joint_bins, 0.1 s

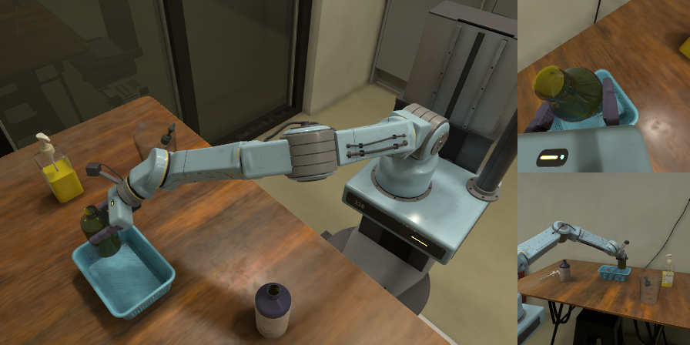R joints 6 68 -55 73 117 37 84, 744 -415 164, 76 -43 -49, -49 -87 0, 62. Torso joints 468. Base. Camera 902 240 863, -51 -48 -71, -69 73 0

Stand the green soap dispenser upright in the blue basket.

128 133 129 126 134 127 126 185 128 128 128 128
